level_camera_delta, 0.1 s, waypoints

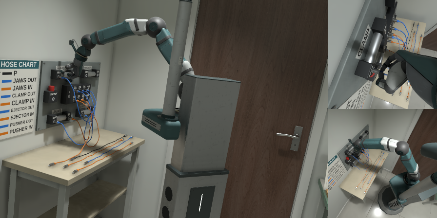R -495 222 1693, -68 63 -37, 30 70 65, 1, tips 17 35 105, 19 57 109, 7 45 63. Base. Camera 602, 3 18 98, 99 -15 0

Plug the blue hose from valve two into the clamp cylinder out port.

R501501499500500500499t502511494i502488492m500499501 B500500500
